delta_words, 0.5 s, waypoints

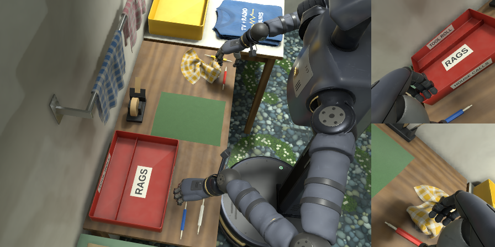R 230 1209 1111, 0 100 0, -99 0 15, 45, tips 15 15 125, 21 75 125, 4 76 126, -12 76 122, -28 77 109. L 58 1151 458, 0 100 0, 98 0 -18, 47, tips 15 -14 125, 21 -76 125, 4 -77 126, -12 -76 122, -27 -78 109. Base. Camera 2099, 3 84 54, 100 -3 0

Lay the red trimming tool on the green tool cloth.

R right 4 down 18 close 15t500512499i500492499m500494499r500496500l500496500 L right 40 down 72 near 20 cw 1 close 16t500488499i500508499m500507499r500503500l500503500
